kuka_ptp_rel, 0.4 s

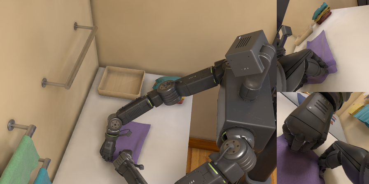R joints 61 -6 -80 28 100 -47 -63, 577 83 814, 0 0 -100, 17 99 0, 0, tips 12 33 106, 16 43 106, 3 41 106, -11 38 102, -23 39 91. L joints 55 38 -85 84 91 -42 -48, 485 87 814, 0 0 -100, -15 99 0, 0, tips 12 -31 106, 18 -42 105, 3 -41 107, -11 -39 102, -23 -40 91. Torso joints 786. Base. Camera 302 765 2121, 13 -65 -75, -98 -20 0

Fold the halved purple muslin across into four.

R: PTP_REL {A1 0.32, A2 2.29, A3 -0.83, A4 4.59, A5 -1.10, A6 0.26, A7 3.19}
R: SET_thumb({thumb_x 0.1, thumb_y 1.3, thumb_z -0.9})
L: PTP_REL {A1 0.29, A2 0.27, A3 0.13, A4 0.70, A5 0.13, A6 -0.45, A7 0.51}
L: GRIP(0.1)
